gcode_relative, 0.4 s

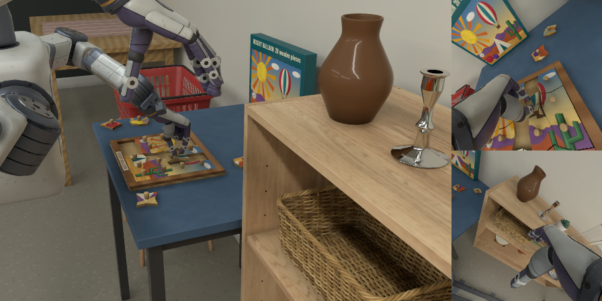R 278 -333 419, 0 0 -100, 100 0 0, 96, tips 15 -12 123, 21 106 124, 4 106 125, -13 107 122, -28 104 102. L 452 254 47, 0 0 -100, -98 -20 0, 1, tips 15 -35 124, 16 -58 126, 6 -45 63, -10 -42 56, -22 -42 51. Camera 108 -967 624, 34 84 -42, 93 -37 0

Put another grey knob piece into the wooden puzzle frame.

T2 G91 G1 X-2.1 Y-2.1 Z-9.3 A0.0 B-0.1 C-0.5 S0.0
